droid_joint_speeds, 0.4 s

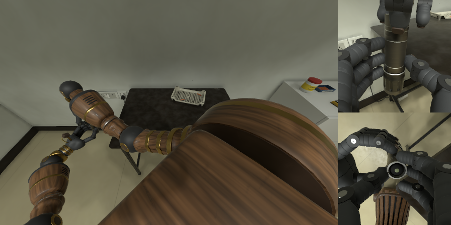R joints 53 -19 58 -8 -102 94, 714 -33 144, 14 9 -99, 14 -99 -7, 21, tips 0 -17 144, 23 12 144, 0 22 147, -23 11 144. L joints 42 -3 32 92 -70 -25, 723 -22 86, 30 -95 -2, -94 -30 -15, 21, tips 0 20 144, 23 -19 147, 0 -19 147, -23 -20 146. Torso joints 683. Camera 106 -57 671, 47 -48 -74, -71 -70 0

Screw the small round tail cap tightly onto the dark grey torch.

[0.01, 0.00, -0.01, 0.01, -0.01, 1.05, 0.96, 0.000, 0.000, 0.000, 0.000, 0.000, 0.002, 0.000, 0.000, 0.000, 0.000, 0.000, 0.000, 0.00, 0.00, 0.00, 0.00, 0.00, 0.00, 0.95, 0.000, 0.000, 0.000, 0.000, 0.000, 0.000, 0.000, 0.000, 0.000, 0.000, 0.000, 0.000, 0.000]
